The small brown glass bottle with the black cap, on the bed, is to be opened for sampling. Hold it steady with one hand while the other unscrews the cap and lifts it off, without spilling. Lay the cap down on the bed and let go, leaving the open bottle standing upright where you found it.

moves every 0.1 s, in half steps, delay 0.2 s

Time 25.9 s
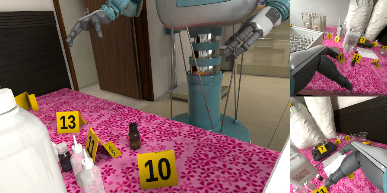C520 R450504421494560421401509514096t515488623i521606624m504606625e489474527 L560518386432564536537488592096t515512623i521394624m504394625e667474421

hold
R500504500 L500504500
R500514500e500510500 L500514500e498516506
R500528500e500522500 L500528500e498532508
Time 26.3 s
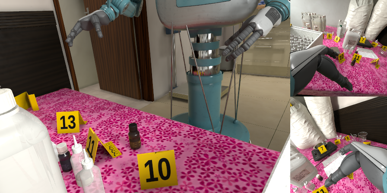C520 R450504421494560421401509514096t515488623i521606624m504606625e489474527 L560519386432564536537488592096t515512623i521394624m504394625e667474421

R500540500e501532498 L500540500e498544508
R500548500e505536497 L500546500e496548507
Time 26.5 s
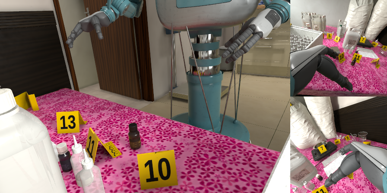C520 R450507421494561421401509514096t515488623i521606624m504606625e489476527 L560522387432564536537488592096t515512623i521394624m504394625e667477422

R500556500502500501500e507538496 L499556502502500501500e494550507
R500550500e505536495 L500550500e495546505
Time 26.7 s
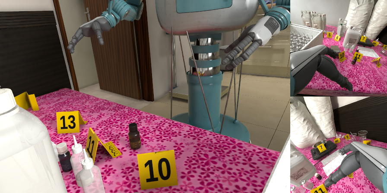C520 R450513421494561421401509514096t515488623i521606624m504606625e490479527 L560527387432564536537488592096t515512623i521394624m504394625e666482423

R500542500e505532497 L501544498e497544503
R500540500e504532499 L500542500e499542502
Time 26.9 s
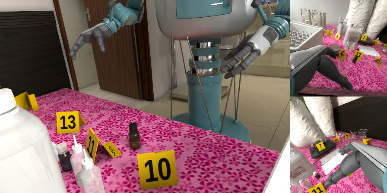C520 R450518421494561421401509515096t515488623i521606624m504606625e490483527 L560532387432563537537487592096t515512623i521394624m504394625e666487424

R500542500e502532499 L500542500e498542501
R500544500e502530499 L500542500e497542503
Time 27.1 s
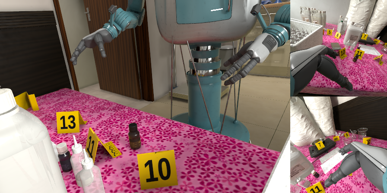C520 R450523421494561421401509514096t515488623i521606624m504606625e491487526 L560537387432563537537487592096t515512623i521394624m504394625e666492424

R500542500e505530497 L499542502e497542503
R500542500e505530497 L500542500e498542501
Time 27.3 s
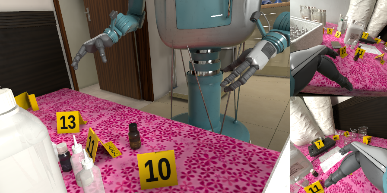C520 R450527421494561421401509515096t515488623i521606624m504606625e491490526 L560542387432563537537487592096t515512623i521394624m504394625e666496424

R500542500e505530497 L500542500e498542501
R500542500e507530498 L500542500e497542503
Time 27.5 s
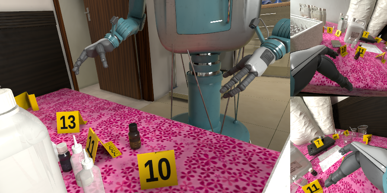C520 R450532421494561421401509515096t515488623i521606624m504606625e492493526 L560546387432563537537487592096t515512623i521394624m504394625e665501424

R500540500e505528497 L500540500e497540503
R500540500e507528498 L500540500e497540503
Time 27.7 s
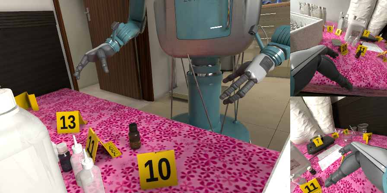C520 R450537421494561421401509515096t515488623i521606624m504606625e492497526 L560551387432563537537487592096t515512623i521394624m504394625e665505425

R500538500498500499500e507526498 L500538500e497540503
R500532500e504524499 L500532500e498538506
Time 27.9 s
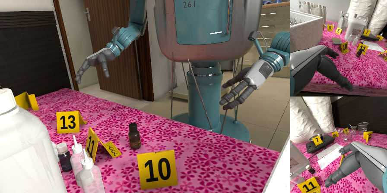C520 R450541421494561421401509514096t515488623i521606624m504606625e493499525 L560555387432563537537487592096t515512623i521394624m504394625e665509425

R500520500e500516500 L501520498498500499500e498530506
L500508500e498516506
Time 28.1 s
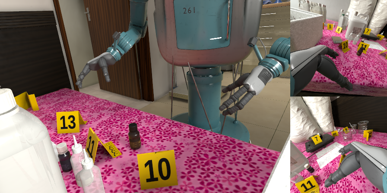C520 R450544421494561421401509514096t515488623i521606624m504606625e493502525 L560559387432563537537487592096t515512623i521394624m504394625e665514426

hold
R500500500
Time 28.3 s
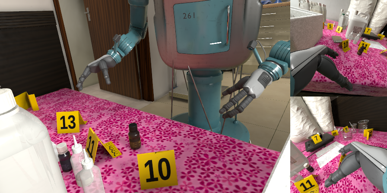C520 R450545421494561421401509514096t515488623i521606624m504606625e493503525 L560560386432564536537488592096t515512623i521394624m504394625e665516426

hold
hold
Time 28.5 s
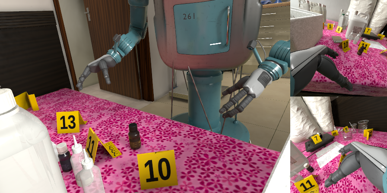C520 R450545421494561421401509514096t515488623i521606624m504606625e493503525 L560559387432564536537488592096t515512623i521394624m504394625e665515426

R510504478504500499500t500502501i500498501m500497500 L483502495499498502500t500498501i500502501m500503500
R521508454510498501500t500508501i500492501m500492500 L466502489499496504500t500492501i500508501m500508500
R530510429516498500500t500511501i500489501m500488500 L450504484498496506500t500489501i500511501m500512500
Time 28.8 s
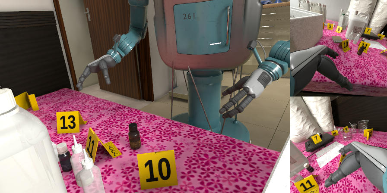C520 R451545421494561421401509515096t515488623i521606624m504606625e493505524 L559559386432564536537488592096t515512623i521394624m504394625e663517427

R538512415521498499500t500512500i500487500m500488500 L438504483498494508500t500488500i500513500m500512500
R546514409527496499500t500512500i500489500m500488500e485592380 L431506481498494508500t500488500i500511500m500512500
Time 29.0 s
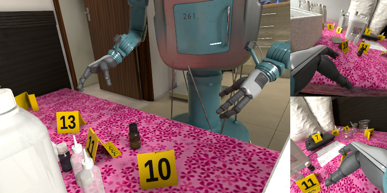C520 R453546415494564424401508514092t515493624i521600626m504601625e491512517 L555560385430563535536489593092t515507624i521400626m504399625e659520427

R549514412534494499500t500512500i500489500m500488500e493582367 L427506478498494508500t500495500i500501500m500503500
R550512422537494500500t500514500i500488500m500488500e507566367 L427506478498494508500t500491500i500505500m500504500
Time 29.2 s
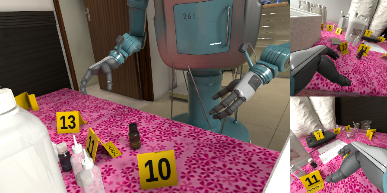C520 R458548405495570429401507514076t515501624i521592625m504593625e490522505 L548560383428561533534491593076t515499624i521408625m504407625e651525428

R551510435537494500500t500513500i500489500m500488500e516548374 L427506480496492507500t500497500i500502500
R550508447538494498500t500511500i500490500m500489500e519534385 L427506480496492507500t500496500i500504500m500505500
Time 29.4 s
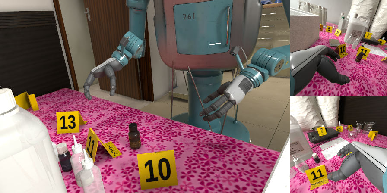C520 R463550397496579439401505513062t515508624i521585626m504585625e491530490 L540561380425559531533492594070t515495624i521410626m504410625e643529428

R549508455538496498500t500505500i500496500m500498500e519522391 L427508480497492510500i500501500m500501500
R548508461538496498500t500498500i500498500m500499500 L428512484497494510500t500487500i500508500m500504500
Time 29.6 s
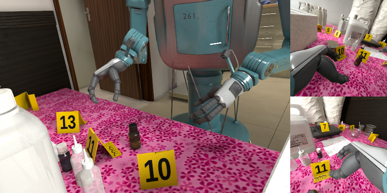C520 R469551391497587450401503512046t515516624i521578626m504578625e493534478 L532561378423557528530494595063t515491624i521413626m504412625e635532428

R545508465535494499500t500498500i500499500m500499500 L427514486498494508500t500499500i500501500m500502500
R544508466535494499500t501509499i500492499m500495499 L432518490498494506500t500496500i500502500m500503500
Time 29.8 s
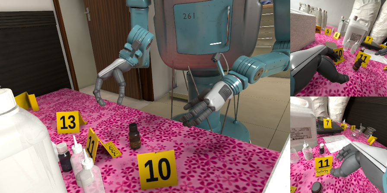C520 R474552387498593463401502511041t515520624i521574626m504576625e495535467 L524562376420555525528496596061t515490624i521414626m504414625e627534428

R541506470534496499500t500502500i500498500m500498500e536496423 L439522494498494506500t500505500i500499500m500501500
R536504475529496500500t500505500i500497500m500498500e554492438 L449524498498494506500
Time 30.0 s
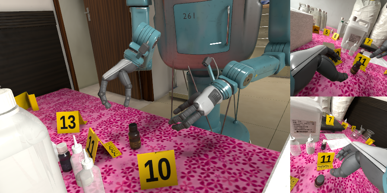C520 R479553383499597475400501509042t515518624i521574626m504575625e497535458 L516564374418553524526498596054t515486624i521417626m504416625e620535428

R531506479523496498500t499498500i500503500m500500501e561490452 L458522501
R523506484517498498500e549490466 L468516502498498501500
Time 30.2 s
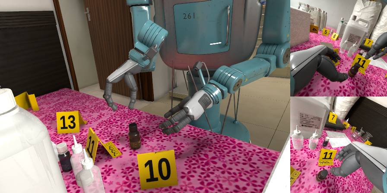C520 R483554381499599487400500507034t516522624i521570625m504573625e503534451 L510566374417551522524499597055t515487624i521417626m504417625e614535428

R516504486513498499500e534490474 L479514502
Re518494486 L489506501499498502500t500501500
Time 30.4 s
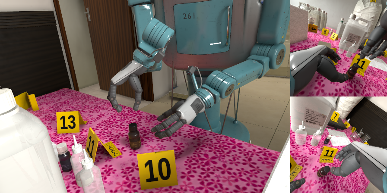C520 R486554379500600495400500506035t515522624i521571625m504573626e508533447 L506568374416550521523499597057t515489624i521417626m504417625e610535428

R502500499502500501500m500500499
L500500500
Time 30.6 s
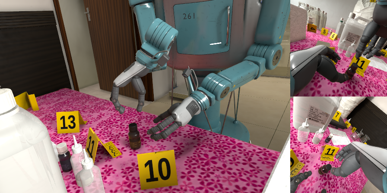C520 R488554378500600500400500505037t515521624i521572625m504573626e511532445 L504569374416550520523500597057t515489624i521417626m504417625e609535428

hold
hold
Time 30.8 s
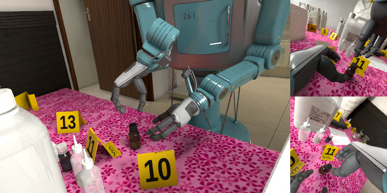C520 R488554378500600500400500506037t515521624i521573625m504572625e511532445 L503569374415550519522500597058t515490625i521417626m504417625e609535429

L500502500e511502482
Le520502466
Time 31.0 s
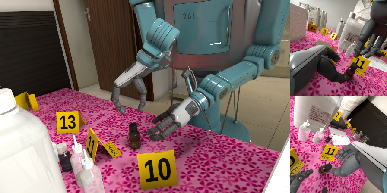C520 R488554378500600500400500506037t515521624i521573625m504573625e511532445 L503569374415550519522500597058t515490625i521417626m504417625e609535429

L501500498e524502459
Le522500458
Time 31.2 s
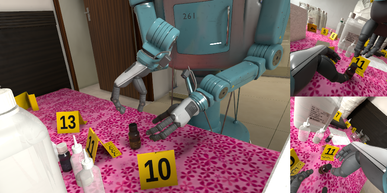C520 R488554378500600500400500506037t515521624i521573625m504573625e511532445 L503570374415550519522500597058t515490625i521417626m504417625e611535425

Le520500458
Le520498458
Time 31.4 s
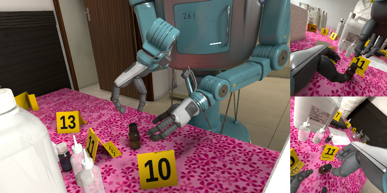C520 R488554378500600500400500506037t515521624i521573625m504573625e511532445 L503569374415550519522500597058t515490625i521417626m504417625e613535421

Le518496457
Le516494455
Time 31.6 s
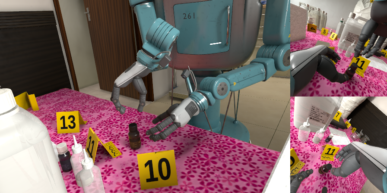C520 R488554378500600500400500506037t515521624i521573625m504573625e511532445 L503569374415550519522500597058t515490625i521417626m504417625e615535417

Le514492450
Le512490447
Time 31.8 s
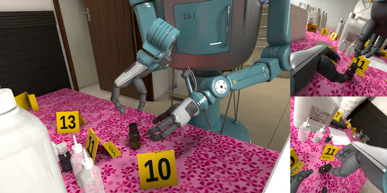C520 R488554378500600500400500506037t515521624i521573625m504573625e511532445 L503569374415550519522501597058t515490625i521417626m504417625e617535412

Le511488443
L499502502t500498500i500502500m500502500e507486444
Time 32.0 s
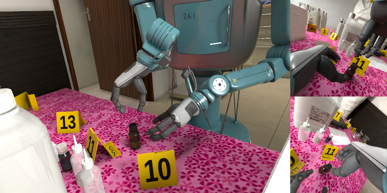C520 R488554378500600500400500506037t515521624i521573625m504573625e511532445 L503569374415550519522501597058t515490625i521417626m504417625e618534407

L489512503t500497500i500501500m500501500e491492466
L478522506t500488499i500507499m500504499e473498493
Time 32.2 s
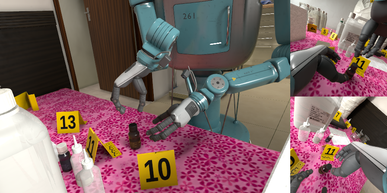C520 R488555378500600500400500506037t515521624i521573625m504573625e511533445 L503570374415550519522501597057t515490625i521417626m504417625e619532401

L464532511t500497500i500503500m500503500
L456538509t500491499i500507499m500504499
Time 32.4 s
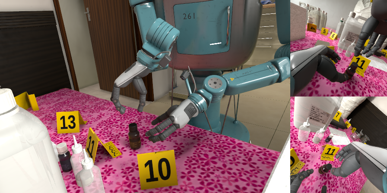C520 R488554378500600500400500506037t515521624i521573625m504573625e511532445 L501572375415550519522500597052t515486624i521419625m504418625e617532400

L456538511t500503500i500499500m500501500
L460530510
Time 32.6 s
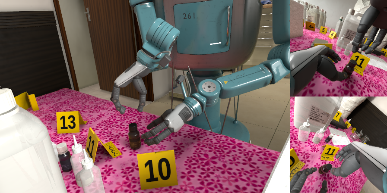C520 R488554378500600500400500506037t515521624i521573625m504573625e511532445 L496576376415550519523500597046t515482624i521422625m504421625e611533403

L469522508
L478514506
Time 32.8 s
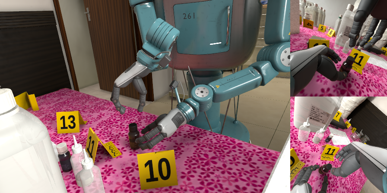C520 R488554378500600500400500506037t515521624i521573625m504573625e511532445 L492579377415549520523500597046t515483624i521422625m504421625e605533407

L487508503
hold
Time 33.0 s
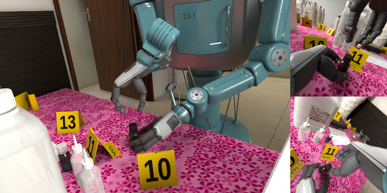C520 R488554378500600500400500506037t515521624i521573625m504573625e511532445 L489581377415549520523500597049t515485624i521421625m504421625e601533409

hold
hold
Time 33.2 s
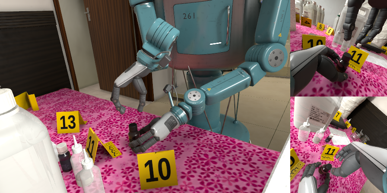C520 R488554378500600500400500506037t515521624i521573625m504573625e511532445 L489581378415550519522500597049t515485624i521421625m504421625e600533410

R500514500e491502504 Lt500495500i500505500m500504500
R500528500e479504507 Lt500489500i500510500m500510500
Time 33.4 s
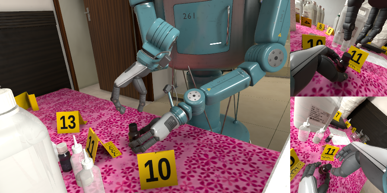C520 R488554378500600500400500506037t515521624i521573625m504573625e511532445 L489581378415550519522500597049t515485624i521421625m504421625e600533410

R500540500e473506509 Lt500488500i500512500m500511500
R500544500e470506511 Lt500490500i500511500m500511500
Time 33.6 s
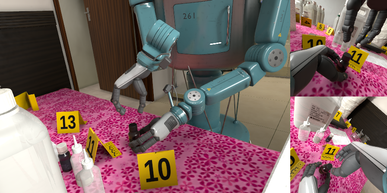C520 R488557378500600500400500506037t515521624i521573625m504573625e509533446 L489581378415550519522500597040t515481624i521426625m504425625e600533410

R498542499e471504509 Lt500499500i500501500m499500500
R500536500e472502505 Lt501489497i500506498m500501499
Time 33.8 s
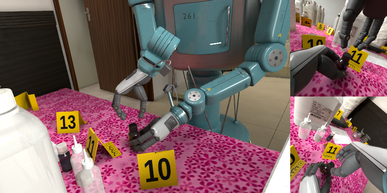C520 R488562378500600500400500506037t515521624i521573625m504573625e506533447 L489581378415550519522500597029t515476625i521431626m504431625e600533410

R500528500e477500502 Lt502477493i499512496m500504498
R500520500e483500502 Lt502474491i499516495m501508497
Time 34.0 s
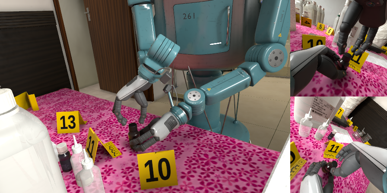C520 R488567378500600500400500506037t515521624i521573625m504573625e503534447 L489581377415550519522500597028t515474624i521431625m504430625e600533410

R500510500
R500504500 Lt503474491i500519494m500511497
